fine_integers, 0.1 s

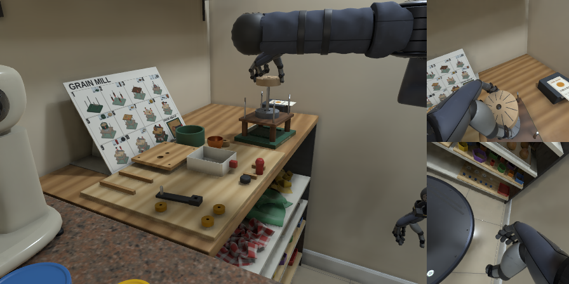R 96 -290 488, -37 0 -93, 93 0 -37, 60, tips 15 9 125, 21 84 126, 4 85 125, -12 85 122, -28 87 109. L 567 68 1131, 12 -35 -93, -94 -34 1, 82, tips 15 0 125, 24 -98 126, 6 -98 126, -10 -43 56, -22 -42 51. Camera -155 956 1308, 71 -61 -35, -65 -76 -1
9591,-29031,48759,-20135,-20104,3863,6033,1505,924,12451,2097,8438,12565,406,8474,12541,-1244,8489,12169,-2753,8668,10941,56673,6795,113104,23645,-16610,4421,8249,1484,-44,12495,2372,-9772,12637,648,-9815,12564,-1023,-4306,5608,-2184,-4153,5084

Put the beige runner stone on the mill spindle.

9585,-29028,48764,-20137,-20106,3862,6013,1515,898,12452,2097,8372,12559,404,8418,12538,-1247,8536,12170,-2747,8655,10943,56613,6859,112478,23648,-16610,4431,6763,1813,-4160,12085,2278,-7838,12829,598,-7788,12443,-1059,-4260,5570,-2144,-4150,5078
